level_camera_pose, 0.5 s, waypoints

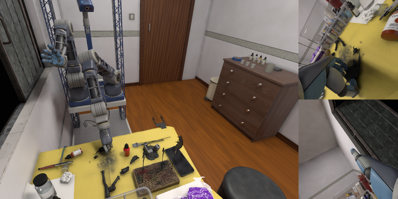R -347 215 671, 90 -13 -41, -43 -38 -82, 24, tips 47 87 62, 22 118 84, 4 129 86, -15 122 81. L -197 675 575, 5 100 2, -43 0 90, 19, tips 14 -17 90, 14 -60 91, 5 -36 60, -8 -34 53. Camera 1393, 2 52 85, 100 -4 0
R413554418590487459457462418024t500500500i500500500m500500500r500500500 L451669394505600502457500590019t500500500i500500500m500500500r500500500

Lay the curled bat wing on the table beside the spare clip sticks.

Ri500502497r500499500 L451668394505600502457500590003t501497499i500504499m500500497r500500498
